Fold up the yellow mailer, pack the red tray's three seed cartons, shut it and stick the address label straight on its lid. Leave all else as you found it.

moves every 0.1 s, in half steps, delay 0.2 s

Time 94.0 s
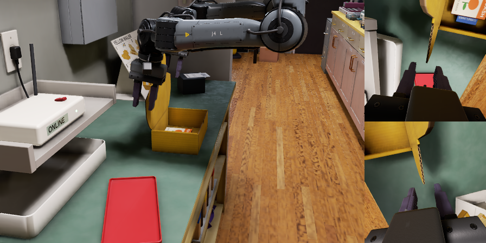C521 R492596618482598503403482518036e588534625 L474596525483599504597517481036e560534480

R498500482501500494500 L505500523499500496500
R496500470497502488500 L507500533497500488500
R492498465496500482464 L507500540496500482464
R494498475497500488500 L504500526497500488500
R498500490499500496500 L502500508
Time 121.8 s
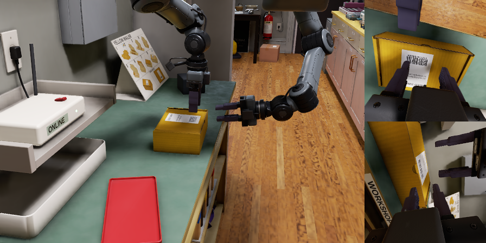C521 R532617574402515516486401502037e627566619 L512610563497600501484500401060e481512504

hold
hold
hold
hold
hold
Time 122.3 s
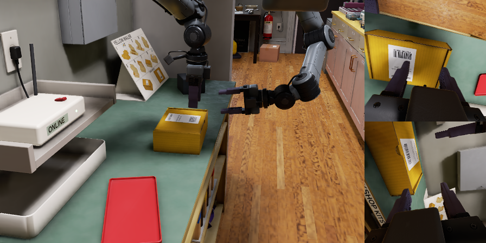C521 R535611582402514516486401502059e631564629 L512603553497600501484500401060e479504496

hold
hold
hold
hold
hold
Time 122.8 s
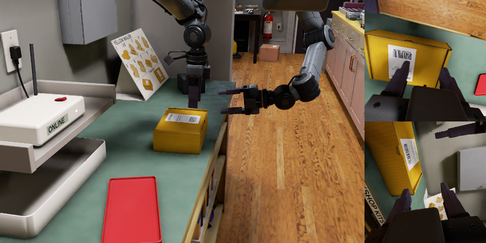C521 R535611582402514516486401502059e631564628 L512604554497600500483500401060e479504496

hold
hold
hold
hold
hold
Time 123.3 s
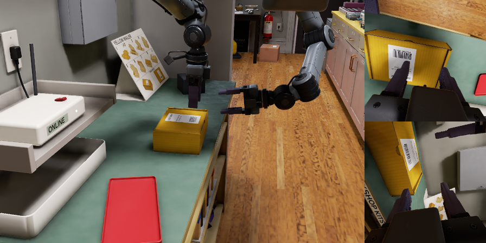C521 R535611582402514516487401502059e631564628 L512604554497600500483500401060e479504496

done
